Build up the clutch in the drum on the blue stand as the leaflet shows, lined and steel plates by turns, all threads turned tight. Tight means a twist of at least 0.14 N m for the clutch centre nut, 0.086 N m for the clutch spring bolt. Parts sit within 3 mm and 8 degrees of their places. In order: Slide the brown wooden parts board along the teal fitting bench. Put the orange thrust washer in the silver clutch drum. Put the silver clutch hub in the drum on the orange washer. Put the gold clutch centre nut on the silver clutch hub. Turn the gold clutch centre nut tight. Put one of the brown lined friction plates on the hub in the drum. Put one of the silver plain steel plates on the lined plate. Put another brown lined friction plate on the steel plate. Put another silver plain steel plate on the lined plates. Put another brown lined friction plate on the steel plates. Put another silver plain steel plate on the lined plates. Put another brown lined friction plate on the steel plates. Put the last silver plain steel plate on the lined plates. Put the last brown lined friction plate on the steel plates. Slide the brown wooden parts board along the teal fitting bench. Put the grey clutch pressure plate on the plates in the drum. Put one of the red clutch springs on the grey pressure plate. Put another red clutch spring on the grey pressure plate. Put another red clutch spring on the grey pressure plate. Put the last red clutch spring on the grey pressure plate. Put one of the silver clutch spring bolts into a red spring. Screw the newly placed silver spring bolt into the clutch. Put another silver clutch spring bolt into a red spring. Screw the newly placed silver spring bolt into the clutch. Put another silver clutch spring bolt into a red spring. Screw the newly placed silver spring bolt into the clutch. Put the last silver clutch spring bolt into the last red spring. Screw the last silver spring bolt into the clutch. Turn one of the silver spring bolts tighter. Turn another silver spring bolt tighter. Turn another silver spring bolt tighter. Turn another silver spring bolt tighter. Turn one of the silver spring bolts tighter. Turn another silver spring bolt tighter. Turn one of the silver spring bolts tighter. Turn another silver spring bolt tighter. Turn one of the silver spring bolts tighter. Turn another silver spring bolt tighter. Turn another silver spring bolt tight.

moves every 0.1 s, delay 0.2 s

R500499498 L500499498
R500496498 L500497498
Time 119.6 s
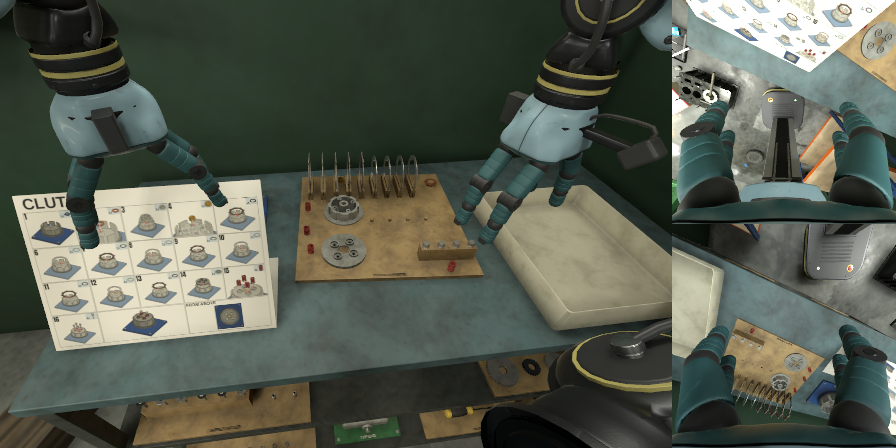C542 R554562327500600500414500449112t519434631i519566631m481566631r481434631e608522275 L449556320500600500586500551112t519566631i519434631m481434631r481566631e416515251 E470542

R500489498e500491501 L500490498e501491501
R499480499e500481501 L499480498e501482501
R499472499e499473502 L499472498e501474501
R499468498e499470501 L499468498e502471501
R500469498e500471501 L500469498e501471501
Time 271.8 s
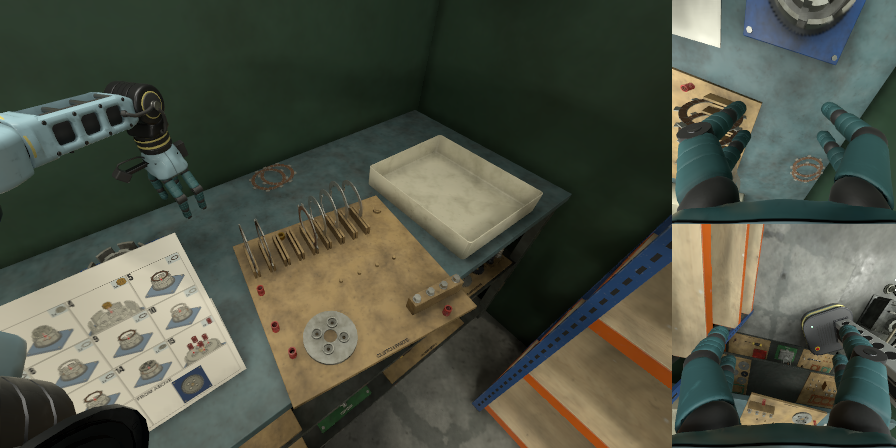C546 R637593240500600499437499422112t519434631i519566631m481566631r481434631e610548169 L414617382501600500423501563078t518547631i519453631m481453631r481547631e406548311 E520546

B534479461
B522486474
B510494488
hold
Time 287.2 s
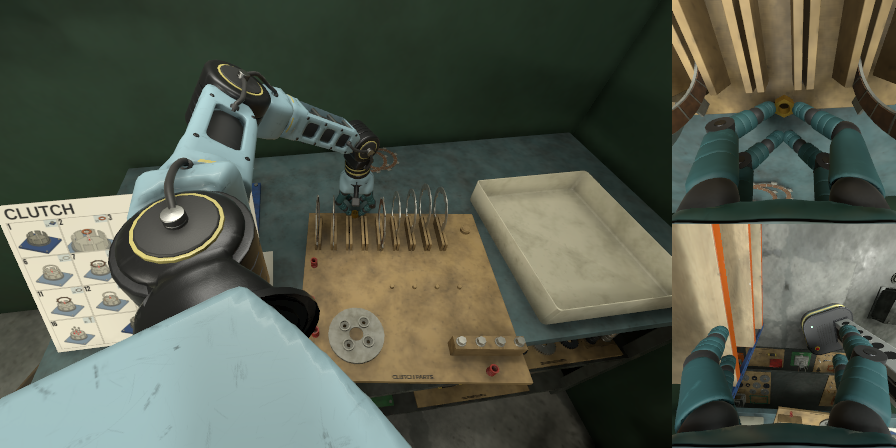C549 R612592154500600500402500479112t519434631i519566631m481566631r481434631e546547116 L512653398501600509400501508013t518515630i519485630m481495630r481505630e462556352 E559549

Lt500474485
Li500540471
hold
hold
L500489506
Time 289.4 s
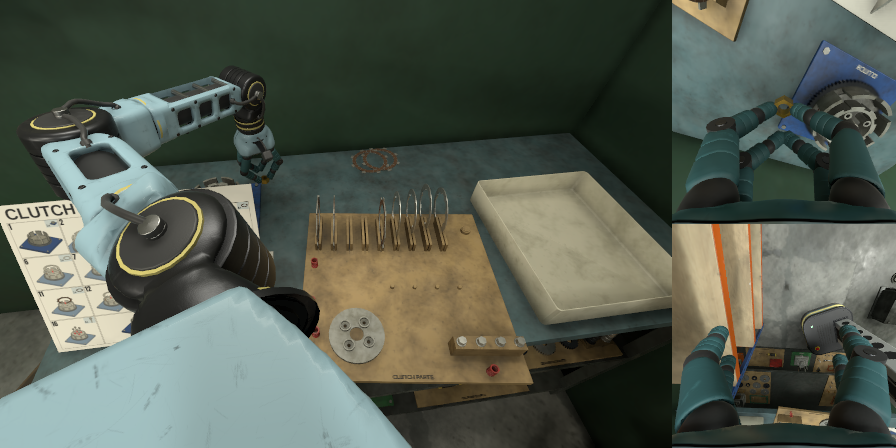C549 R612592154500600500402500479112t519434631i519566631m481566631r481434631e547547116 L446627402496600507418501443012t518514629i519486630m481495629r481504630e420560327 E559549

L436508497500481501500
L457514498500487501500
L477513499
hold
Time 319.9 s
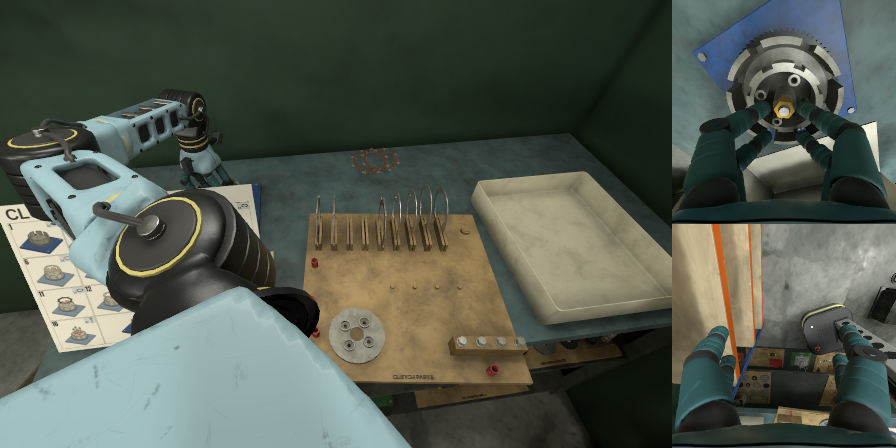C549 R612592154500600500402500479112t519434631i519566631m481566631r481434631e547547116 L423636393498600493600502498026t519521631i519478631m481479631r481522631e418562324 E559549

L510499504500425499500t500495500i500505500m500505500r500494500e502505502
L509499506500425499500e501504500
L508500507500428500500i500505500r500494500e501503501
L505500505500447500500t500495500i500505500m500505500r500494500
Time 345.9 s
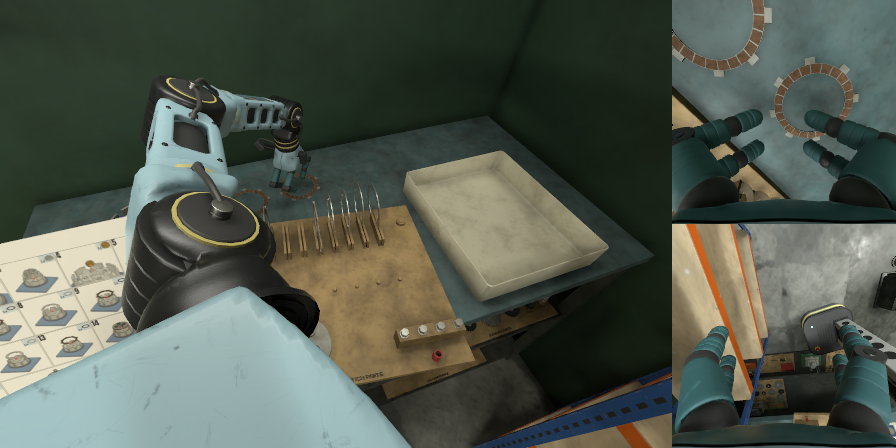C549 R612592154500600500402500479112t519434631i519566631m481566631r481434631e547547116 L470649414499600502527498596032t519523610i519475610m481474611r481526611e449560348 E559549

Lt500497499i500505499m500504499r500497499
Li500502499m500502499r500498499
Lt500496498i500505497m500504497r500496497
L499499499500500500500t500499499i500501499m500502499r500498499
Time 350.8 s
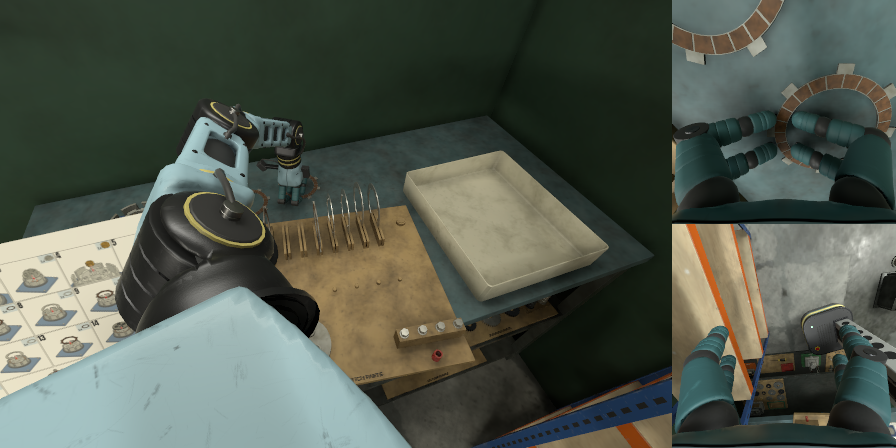C549 R612592154500600500402500479112t519434631i519566631m481566631r481434631e547547116 L470662414501600500517500599011t519513609i519487609m481487609r481514609e456568349 E559549

Lt500495500i500505500m500505500r500495500
Lt500499499i500501499m500501499r500499499
L500501500t500497497i500504496m500504496r500496496
Li500505495m500505495r500495495
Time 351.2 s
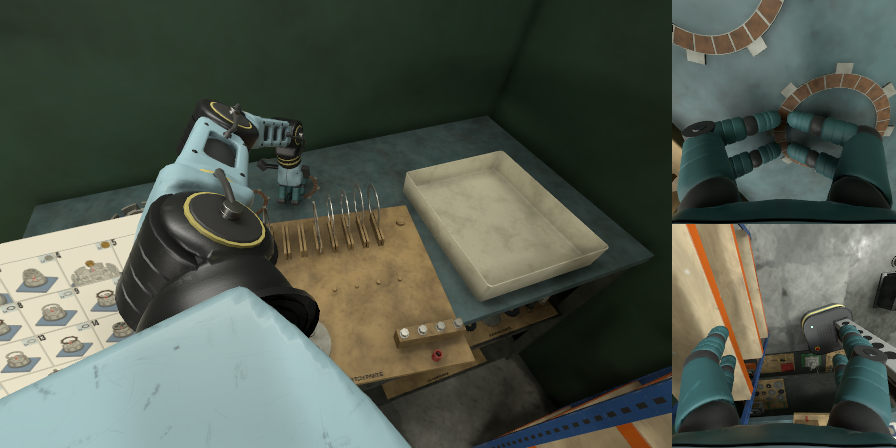C549 R612592154500600500402500479112t519434631i519566631m481566631r481434631e547547116 L470662414501600500517500599005t519510610i519489610m481490610r481511610e456568349 E559549

Lr500494496
Lt500496497i500506496m500506496r500494496
Lr500493495
Lt500495496i500507495m500507495
Li500508495m500508495r500492494
hold
L499501499t500494495i500509494m500509494r500491493
hold
Lt500493495i500510493m500510493r500489492
hold
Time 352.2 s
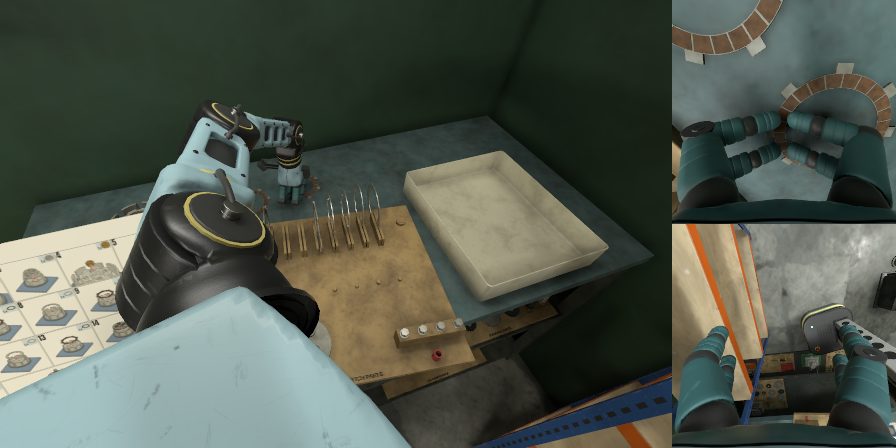C549 R612592154500600500402500479112t519434631i519566631m481566631r481434631e547547116 L470662414501600500517500599005t519510609i519489609m481490609r481511609e457568349 E559549

Lt500492494i500511492m500511492r500488491
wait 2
L499497499
L499494499
L499491500
L499488500
L500487499
L500486499
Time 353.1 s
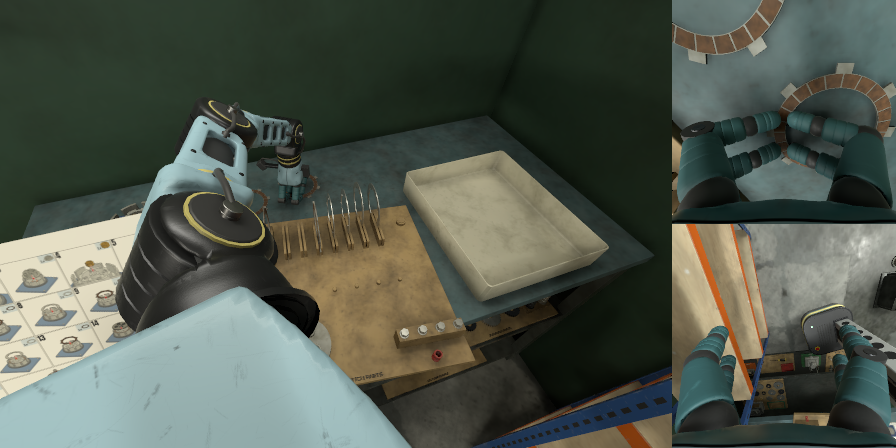C549 R612592154500600500402500479112t519434631i519566631m481566631r481434631e547547116 L470661414500600500517500599005t519510609i519489609m481490609r481511609e455566349 E559549

L499486499
L499487499
L499490499
hold
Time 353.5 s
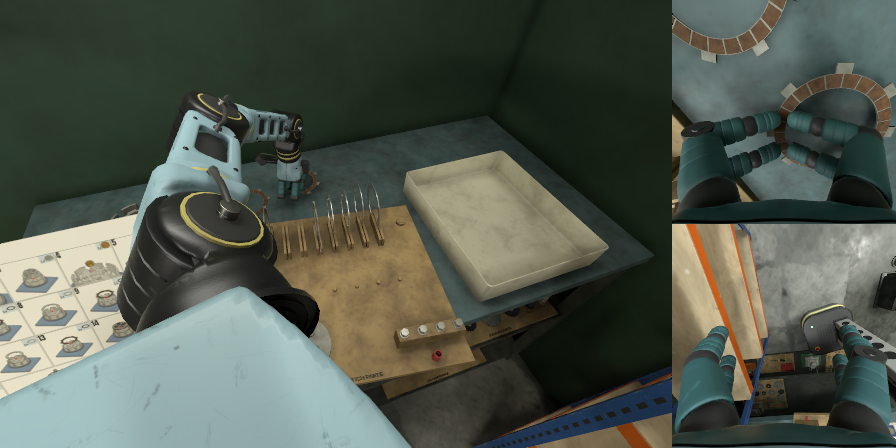C549 R612592154500600500402500479112t519434631i519566631m481566631r481434631e547547116 L470657414500600500517500599005t519510609i519489609m481490609r481511609e453564349 E559549

hold
hold
hold
L492491496500502500500
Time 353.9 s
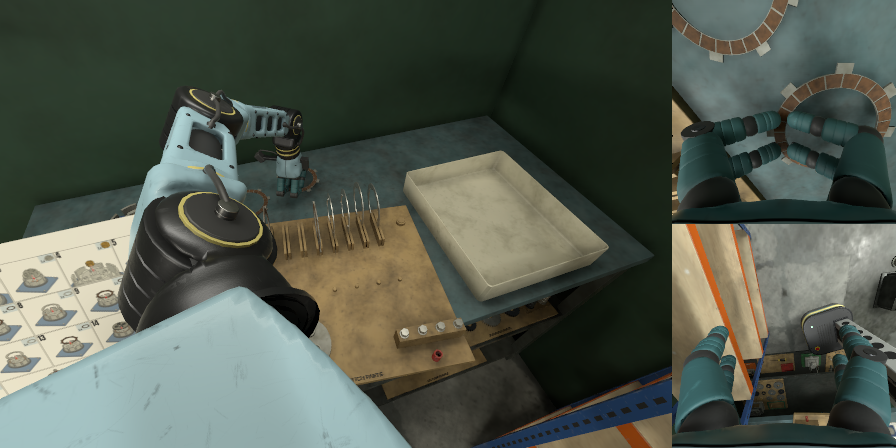C549 R612592154500600500402500479112t519434631i519566631m481566631r481434631e547547116 L470655414501600500517500599005t519510609i519489609m481490609r481511609e452563349 E559549

L483483492500505500500
L474474488500508500500
L468469485500510500500
L465466484500511500500
L464466483499511500500
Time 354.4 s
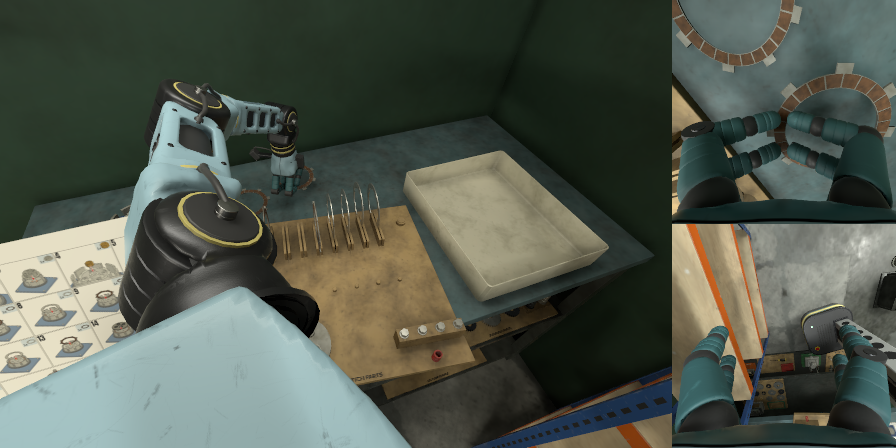C549 R612592154500600500402500479112t519434631i519566631m481566631r481434631e547547116 L465650412500600500522499597005t519510609i519489609m481490609r481511609e444557346 E559549

L462468482499512500500
L460470482499512500500
L458473481499513500500
L456476480499513500500
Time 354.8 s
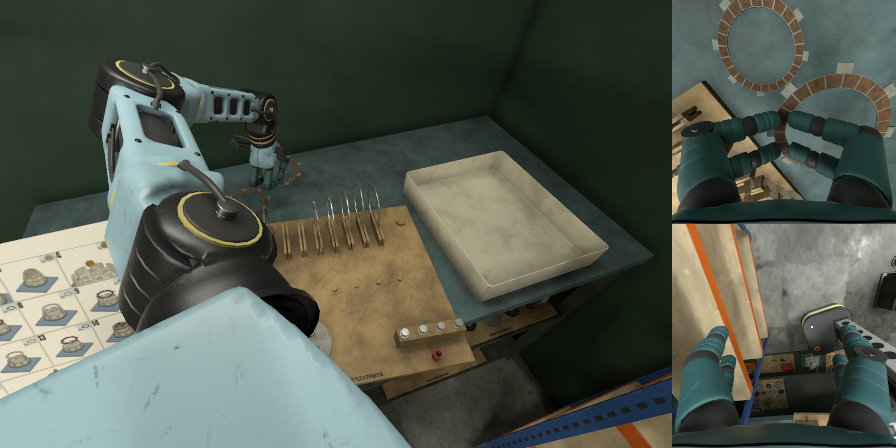C549 R612592154500600500402500479112t519434631i519566631m481566631r481434631e547547116 L454640407500600501534499594005t519510609i519489609m481490609r481511609e434548341 E559549

L455480479499514500500e476481476
L454483479500514500500e477484476
L454487479500515500500e478489476
L453491479500515500500
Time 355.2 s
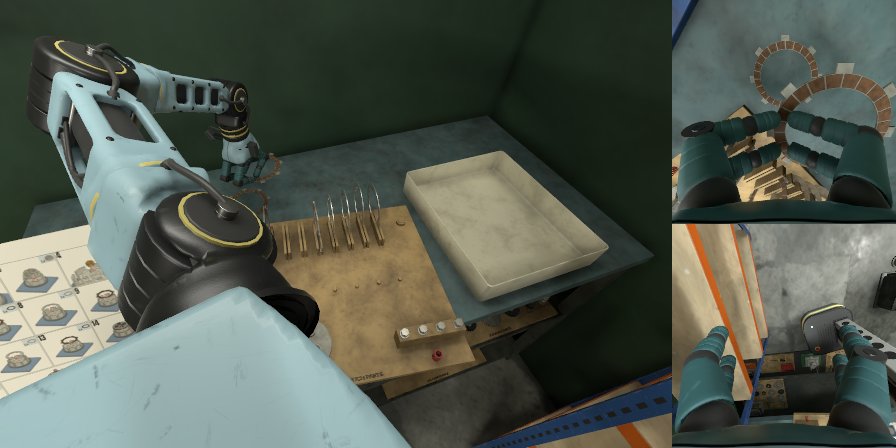C549 R612592154500600500402500479112t519434631i519566631m481566631r481434631e547547116 L439632400500600500549500587005t519510609i519489609m481490609r481511609e426542334 E559549

L452495478499515500500
L452497479499515500500
L452498479499515500500
L452499479500515500500
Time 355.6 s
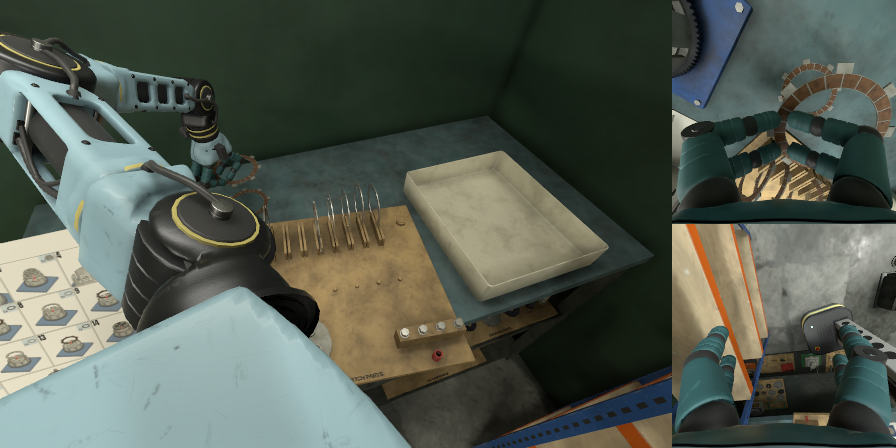C549 R612592154500600500402500479112t519434631i519566631m481566631r481434631e547547116 L426630395500600500561500579005t519510609i519489609m481490609r481511609e421539327 E559549

L451500478500515500500
L452501478500515500500i500511494r500488490
L452502478500515501500
L452502479500514501500e488508482
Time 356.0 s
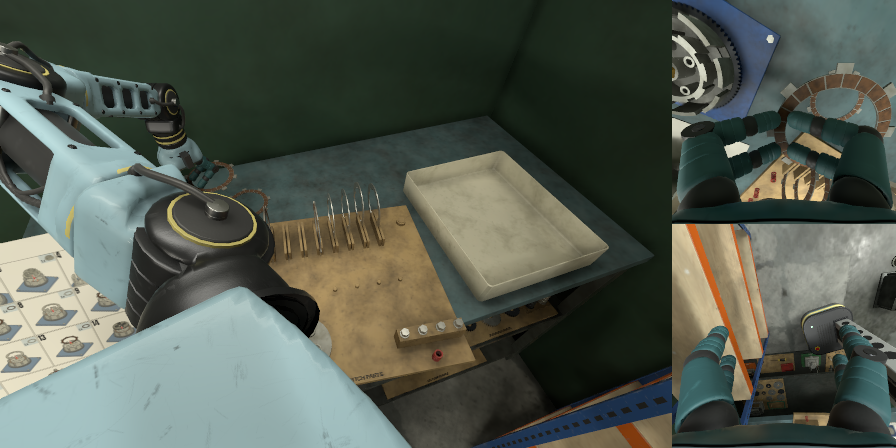C549 R612592154500600500402500479112t519434631i519566631m481566631r481434631e547547116 L412630388501600500573499568005t519510609i519489609m481490609r481511609e417538321 E559549

L452503479500515501500
L453504479500515500500
L452505478500515500500i500511491
L453506478500515500500
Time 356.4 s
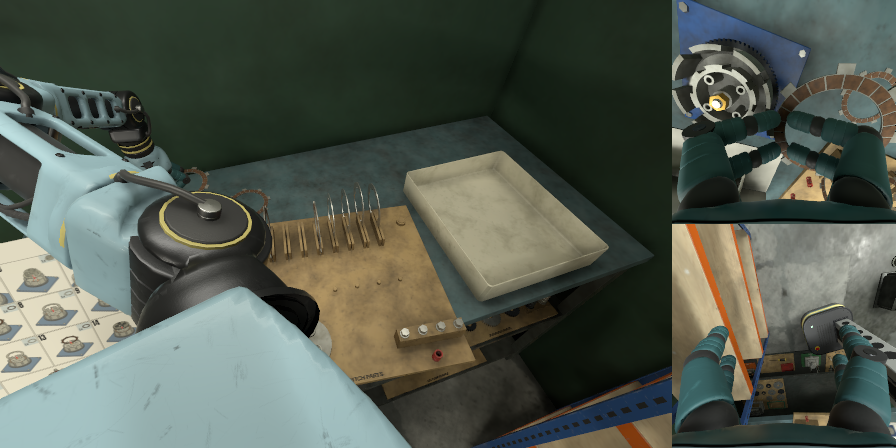C549 R612592154500600500402500479112t519434631i519566631m481566631r481434631e547547116 L397631382500600500583500556005t519510609i519489610m481489609r481511608e413541316 E559549

L453507478500514501500
L454508479500514501500
L458507481500513501500
L464506484500511501500
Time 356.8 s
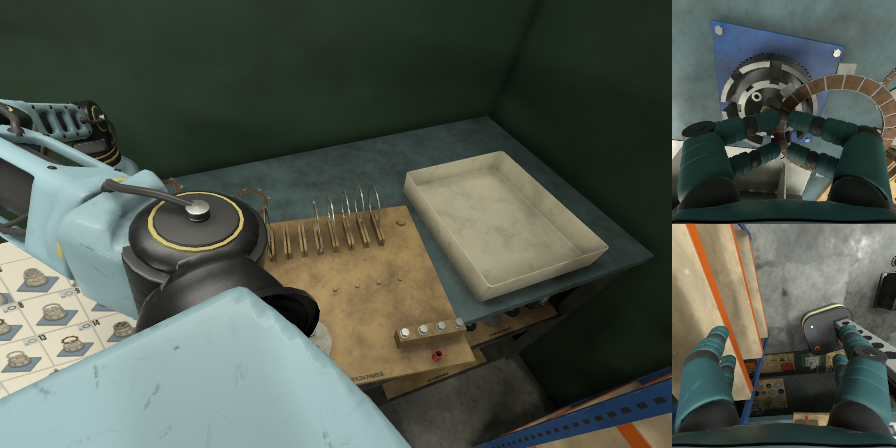C549 R612592154500600500402500479112t519434631i519566631m481566631r481434631e547547117 L382633375501600500591499542005t519510609i519489610m481489609r481511608e411546313 E559549

L476504489500508501500
hold
hold
hold
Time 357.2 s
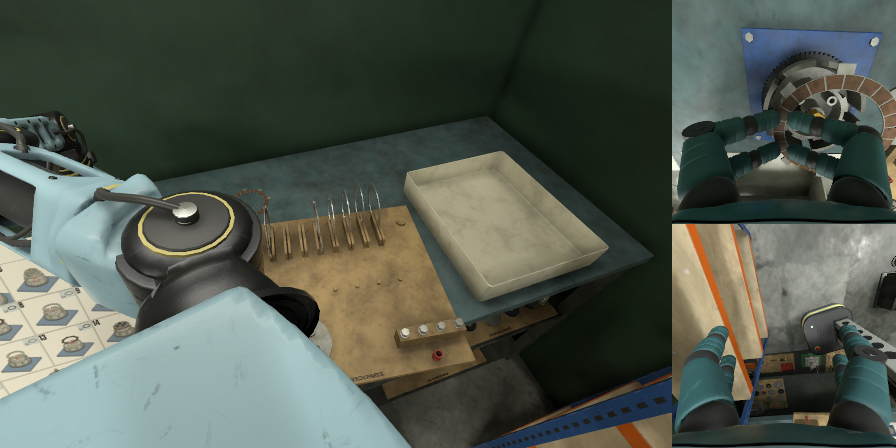C549 R612592154500600500402500479112t519434631i519566631m481566631r481434631e547547117 L372635371500600500595500532005t519510609i519489610m481489609r481511608e411551312 E559549

hold
Li500512490m500512491r500489492
hold
hold
hold
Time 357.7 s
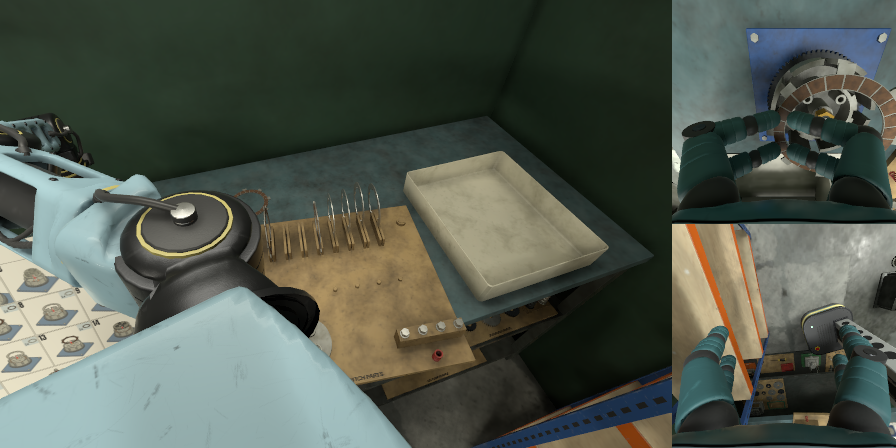C549 R612592154500600500402500479112t519434631i519566631m481566631r481434631e547547117 L371635370500600500595500531005t519510609i519489610m481489609r481511608e411551312 E559549

L501499501
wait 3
L501506500499500499500
L502513500
L502519500498500498500
L501520500
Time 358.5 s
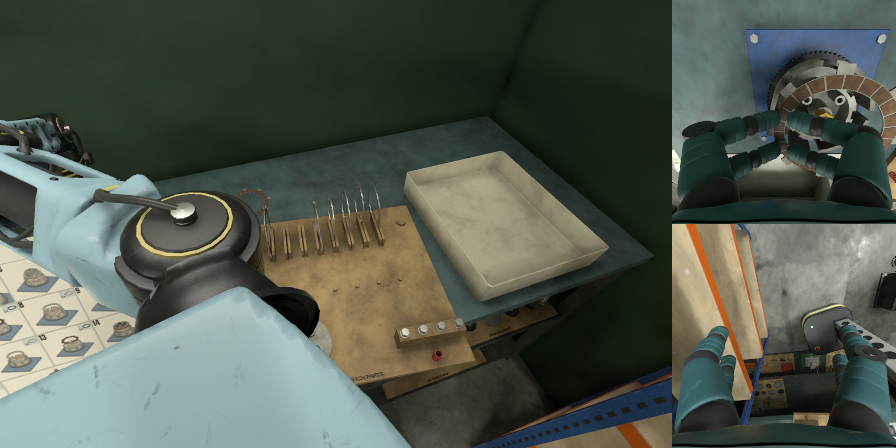C549 R612592154500600500402500479112t519434631i519566631m481566631r481434631e547547117 L371636371500600500595500531005t519510609i519489610m481489609r481511608e411552313 E559549

L501515500
Lt500495496i500510492m500509493r500492495
L501503500t500498499i500503498m500503498r500497499
Lt500501500i500499500m500499500r500501500
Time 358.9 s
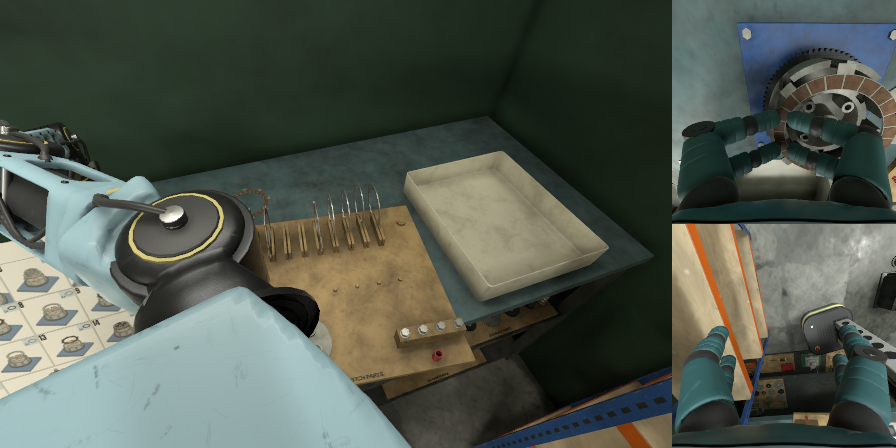C549 R612592154500600500402500479112t519434631i519566631m481566631r481434631e547547116 L371641371502600498595499531005t519510609i519489610m481489609r481511608e413557315 E559549

Lt500503500i500496500m500496500r500503500
Lt500506500i500494500m500494500r500506500
Lt500508500i500492500m500492500r500508500
Lr500506500
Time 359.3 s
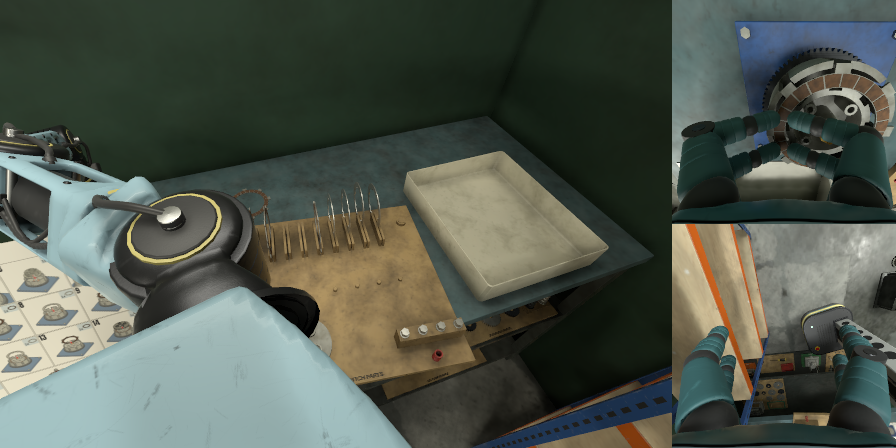C549 R612592154500600500402500479112t519434631i519566631m481566631r481434631e547547117 L371642371502600498595499531008t519512609i519487610m481488609r481512609e413557316 E559549

hold
hold
hold
hold
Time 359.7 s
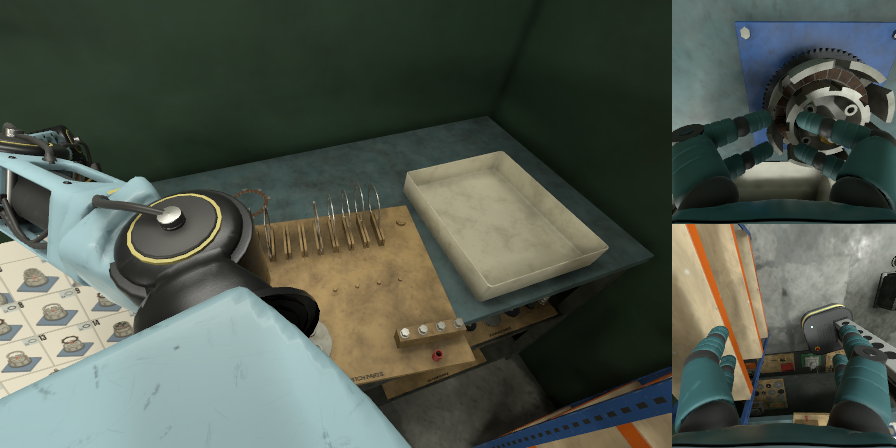C549 R612592154500600500402500479112t519434631i519566631m481566631r481434631e547547117 L371642371502600498595499531022t519519609i519481610m481481609r481519609e413557316 E559549

hold
L500493500
L500487500
L500482500
L502481500
L507482502
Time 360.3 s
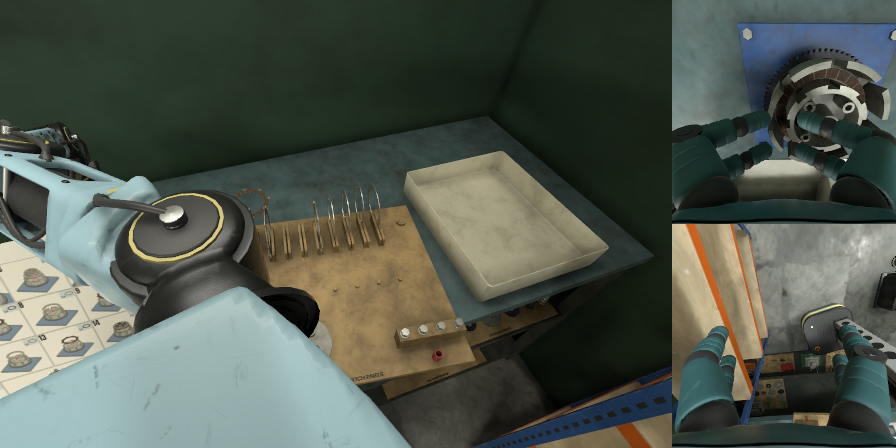C549 R612592154500600500402500479112t519434631i519566631m481566631r481434631e547547116 L371639371502600498595499531022t519519609i519480610m481481609r481519609e412555315 E559549

L515483504
L521484507
L524484508
L524485508
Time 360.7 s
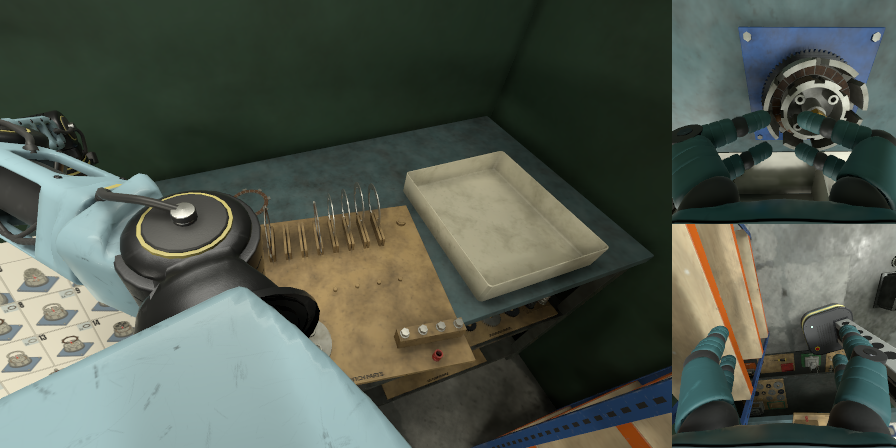C549 R612592154500600500402500479112t519434631i519566631m481566631r481434631e547547117 L374634372501600498595499531022t519519609i519480610m481481609r481519609e411549313 E559549

L522486508
L516490505
hold
hold
